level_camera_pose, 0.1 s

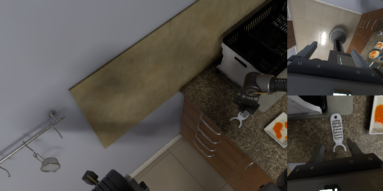R 399 1322 621, 13 98 17, 75 2 -66, 72. L -101 775 94, 0 100 0, 77 0 63, 110. Camera 1407, -6 88 47, 100 7 0
R600830405513598517575502434072 L475694273500600500577500563110

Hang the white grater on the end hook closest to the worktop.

R604835407515598515570500429072
